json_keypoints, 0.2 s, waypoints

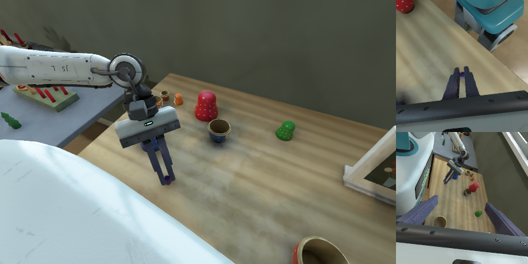R 270 -146 410, 25 74 -62, 94 -4 34, 128. L 267 222 46, -24 -42 -87, -87 49 0, 13. Base. Head 33 48. Camera 136 43 448, 56 36 -75, 55 -84 0
{"right": {"points": [239.6, -235.0, 484.4, 200.5, -143.0, 385.0, 339.6, -148.8, 435.0]}, "left": {"points": [295.7, 273.0, 150.6, 252.7, 230.4, 45.7, 281.4, 214.2, 45.7]}, "base": [0.0, 0.0, 0.000], "head": [0.577, 0.842]}

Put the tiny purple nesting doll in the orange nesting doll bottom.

{"right": {"points": [239.3, -235.1, 484.5, 200.2, -143.0, 385.1, 339.4, -148.9, 435.1]}, "left": {"points": [292.0, 275.8, 167.6, 254.2, 229.3, 62.7, 280.8, 216.9, 62.7]}, "head": [0.575, 0.842]}
